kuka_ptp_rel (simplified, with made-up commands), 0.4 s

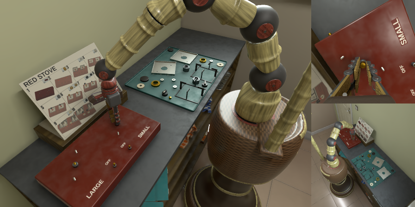R joints -17 25 29 81 0 45 147, 629 186 104, 0 0 -100, -77 64 0, 16. Torso joints 257. Base. Camera 235 768 816, 24 -70 -67, -95 -31 -2

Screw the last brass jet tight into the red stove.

PTP_REL {A1 -0.01, A2 0.04, A3 -0.01, A4 -0.05, A5 -0.01, A6 0.03, A7 0.02}
GRIP(25.1)
